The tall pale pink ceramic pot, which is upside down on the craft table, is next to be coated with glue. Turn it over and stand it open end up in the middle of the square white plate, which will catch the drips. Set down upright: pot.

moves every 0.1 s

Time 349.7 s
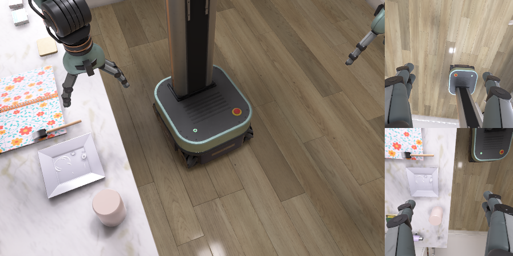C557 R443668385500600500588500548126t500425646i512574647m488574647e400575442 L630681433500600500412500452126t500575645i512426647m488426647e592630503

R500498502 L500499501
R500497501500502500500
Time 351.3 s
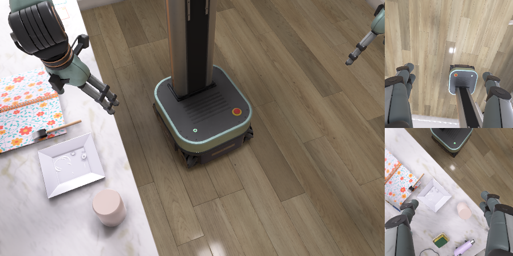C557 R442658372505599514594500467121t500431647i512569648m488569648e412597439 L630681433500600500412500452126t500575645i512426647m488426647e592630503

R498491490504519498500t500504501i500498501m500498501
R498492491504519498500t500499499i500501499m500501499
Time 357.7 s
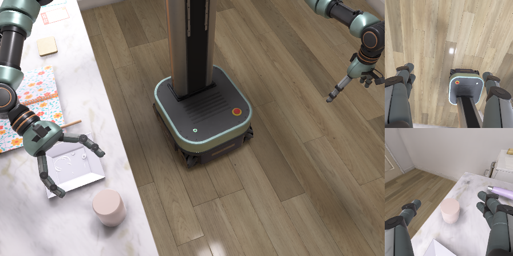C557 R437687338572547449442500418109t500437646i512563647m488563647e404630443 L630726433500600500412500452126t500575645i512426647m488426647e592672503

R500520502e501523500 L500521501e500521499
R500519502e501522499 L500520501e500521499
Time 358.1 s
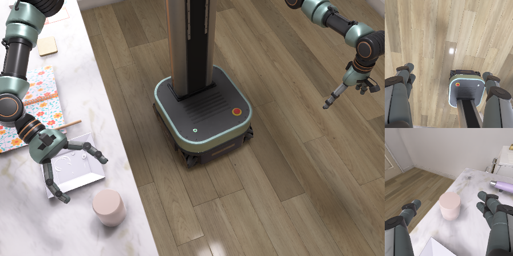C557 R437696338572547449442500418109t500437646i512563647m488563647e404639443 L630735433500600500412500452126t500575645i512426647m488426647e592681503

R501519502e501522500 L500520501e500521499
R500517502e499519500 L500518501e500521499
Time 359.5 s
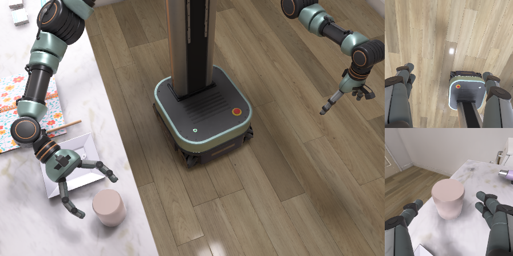C557 R442714334573546449442500418099t500442646i512559647m488559647e413660439 L630742433500600500412500452126t500575645i512426647m488426647e592691503

R519526488500501501500t500506500i500492500m500492500
R515518492t500506499i500490499m500490499
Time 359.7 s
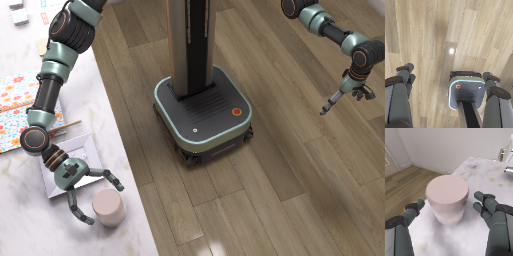C557 R445719332572547449442500418095t500444646i512556647m488556647e419665436 L630742433500600500412500452126t500575645i512426647m488426647e592691503

R510510496t500507499i500489499m500489499 L500499502
R504503499500500500500t500507500i500489500m500489500
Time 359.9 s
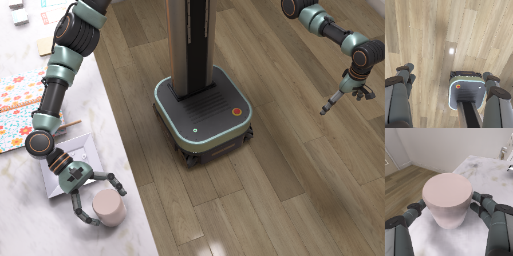C557 R448722330572547449442500419081t500449646i512548646m488548646e422667434 L630742433500600500412500452126t500575645i512426647m488426647e592691503

Rt500506500i500488500m500488500
Rt500506500i500495500m500495500
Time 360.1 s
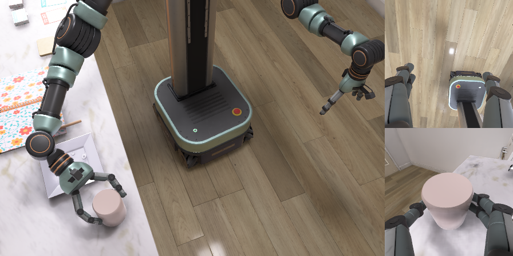C557 R448722330572547449442500419072t500453646i512542647m488542647e423667433 L630742433500600500412500452126t500575645i512426647m488426647e592691503

Rt500507500i500495500m500499500
Rt500498500i500498500m500498500
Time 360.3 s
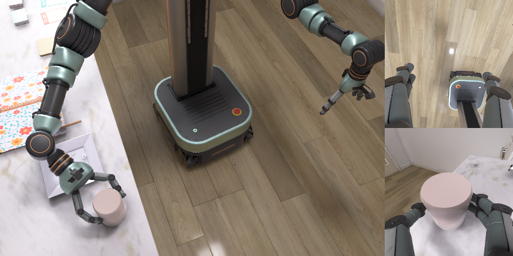C557 R448722330572547449442500419071t500454646i512541646m488542646e423667433 L630742433500600500412500452126t500575645i512426647m488426647e592691503

Rt500507500i500491499m500490499
Rt500516498i500483498m500482498
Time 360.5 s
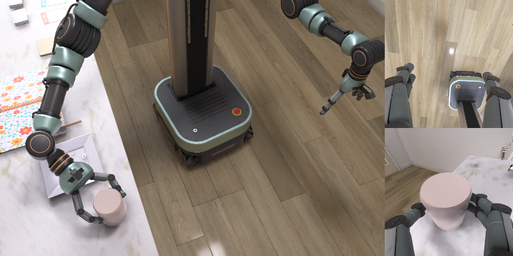C557 R448722330572547449442500419070t500453646i512540646m488541646e423667433 L630742433500600500412500452126t500575645i512426647m488426647e592691503

Rt500523497i500481497m500480497
Ri500484497m500483497
Rt500527495i500480496m500479496
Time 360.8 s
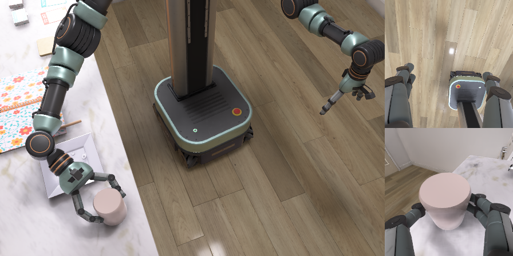C557 R448722330572547449442500419067t500454646i512537646m488538646e423667433 L630742433500600500412500452126t500575645i512426647m488426647e592691503

R500498501
hold
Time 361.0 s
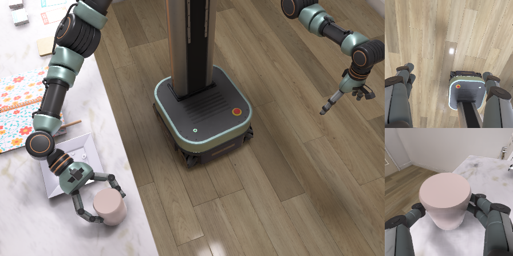C557 R448722330572547449442500419066t500454645i512537646m488538646e423667433 L630742433500600500412500452126t500575645i512426647m488426647e592691503

Rt500526496
hold
hold
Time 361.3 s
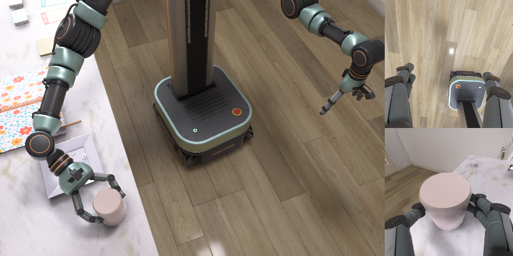C557 R448722330572547449442500419066t500454645i512537646m488538646e423667433 L630742433500600500412500452126t500575645i512426647m488426647e592691503

R500493501501500502500
R501487501503499504500
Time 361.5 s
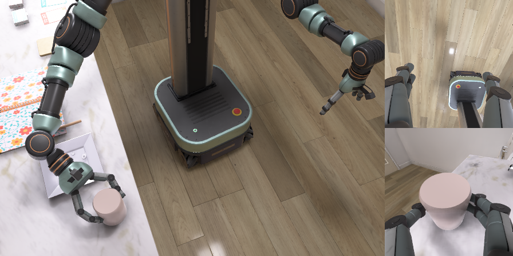C557 R448721330571549449442500419066t500454645i512537646m488538646e423667434 L630742433500600500412500452126t500575645i512426647m488426647e592691503

R501481501506497508500
R502481502508495512500
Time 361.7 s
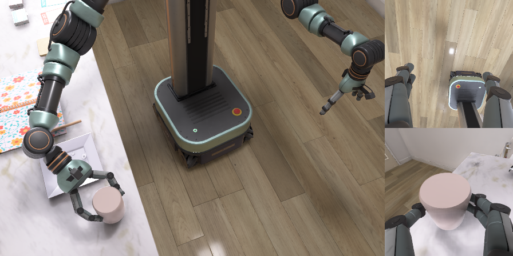C557 R448717330569556454444500417066t500454645i512537646m488538646e421665434 L630742433500600500412500452126t500575645i512426647m488426647e592691503

R501484502509494515500
R501488503509494515500
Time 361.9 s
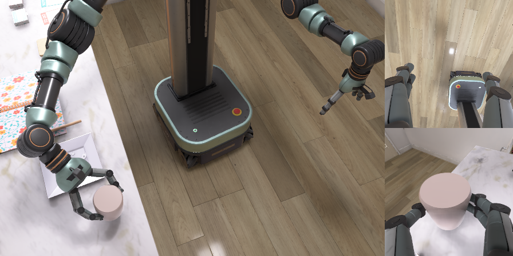C557 R448715331564566461448500415066t500454645i512537646m488538646e420662432 L630742433500600500412500452126t500575645i512426647m488426647e592691503

R501491503509495516500
R501493504509495516500
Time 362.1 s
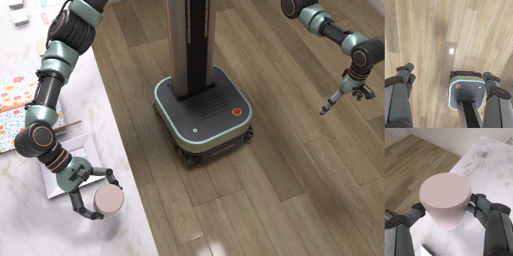C557 R448714331557575468451500413066t500454645i512537646m488538646e422661430 L630742433500600500412500452126t500575645i512426647m488426647e592691503

R502494505509495516500
R502495506509495516500
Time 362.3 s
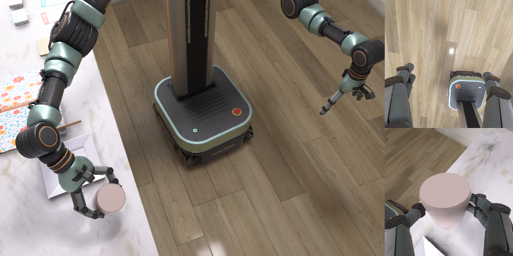C557 R448714332550583475454500411066t500454645i512537646m488538646e424661427 L630742433500600500412500452126t500575645i512426647m488426647e592691503

R501495506508495517500
R501496506508495517500
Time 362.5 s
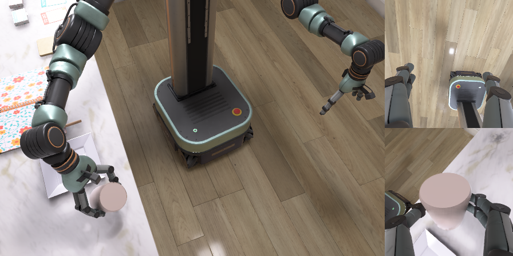C557 R448713333539590482457500409066t500454645i512537646m488538646e427660425 L630742433500600500412500452126t500575645i512426647m488426647e592691503

R502497506508495517500
R502498506507495517500
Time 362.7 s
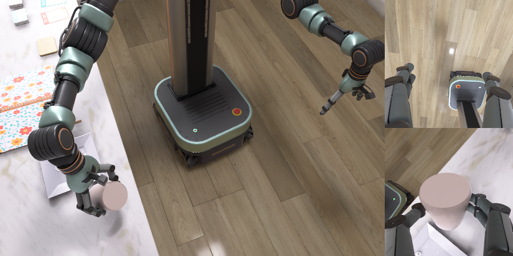C557 R448713334529595488461501408066t500454645i512537646m488538646e432661422 L630742433500600500412500452126t500575645i512426647m488426647e592691503

R502498506507495517500
R502498507507495518500
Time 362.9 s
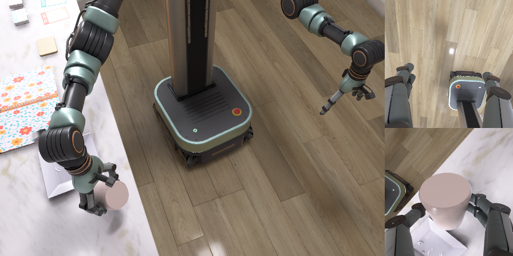C557 R448714335520598492463500407066t500454645i512537646m488538646e436661419 L630742433500600500412500452126t500575645i512426647m488426647e592691503

R502500507506495517500
R502501506506495518500
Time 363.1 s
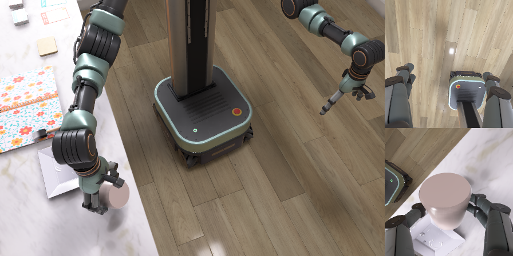C557 R448714337505600498467500405066t500454645i512537646m488538646e441662417 L630742433500600500412500452126t500575645i512426647m488426647e592691503

R502502506506495518500
R503502506505495518500
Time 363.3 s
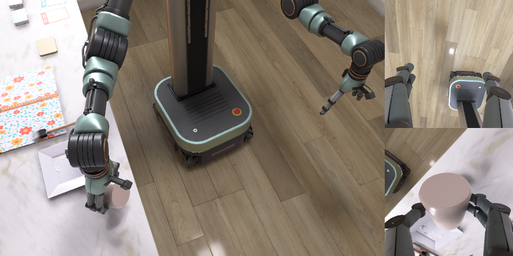C557 R448715338492600503471501404066t500454645i512537646m488538646e446662416 L630742433500600500412500452126t500575645i512426647m488426647e592691503

R503504506505495518500
R502505505505496518500
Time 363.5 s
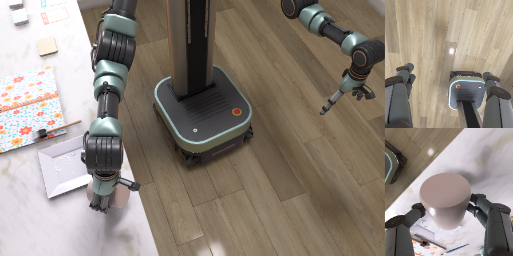C557 R448716338479598506474500403066t500454645i512537646m488538646e452664415 L630742433500600500412500452126t500575645i512426647m488426647e592691503

R502507504504496518500
R503509504504496518500
